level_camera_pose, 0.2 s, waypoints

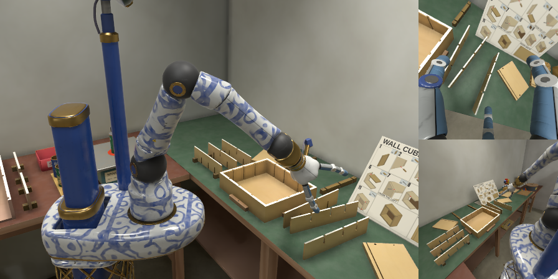R 346 613 1054, 62 70 34, 48 0 -88, 142, tips 0 -82 147, 71 41 147, -71 41 147. Base. Camera 838, 0 40 92, 100 1 0
R587653514562570534548500412142t500500500i500500500m500500500 B500500500

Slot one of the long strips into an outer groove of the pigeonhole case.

B529513499
